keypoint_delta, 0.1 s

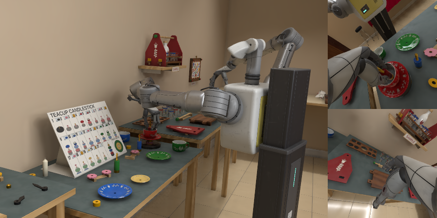R 365 239 2115, 0 100 0, -76 0 65, 104, tips 9 -10 133, 25 112 135, 7 113 135, -11 113 131. L -55 457 1849, -1 100 0, -89 -1 46, 20, tips 15 -31 134, 26 -67 135, 6 -67 135, -11 -47 60. Base. Camera 570, 1 19 98, 100 -5 0

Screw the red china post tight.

R500500499500500501500499501 L501500500498500489506500510t500500499i499500500m500499500r500500500 B500500500
